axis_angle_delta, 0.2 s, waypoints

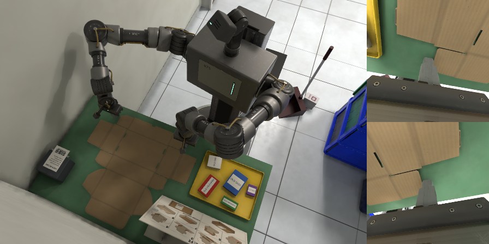R 475 -403 36, 0 0 -100, 19 -98 0, 0. L 395 1 36, 0 0 -100, 19 -98 0, 0. Base. Camera 804 280 1310, -36 -26 -90, -57 82 -1

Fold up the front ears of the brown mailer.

right position: 0.0 0.1 0.1; rotation: -0.85 -0.49 0.21 0.1; gripper: 0.1
left position: 0.0 0.0 0.1; rotation: -0.40 -0.37 0.84 0.2
base: 0.0 0.0 0.0
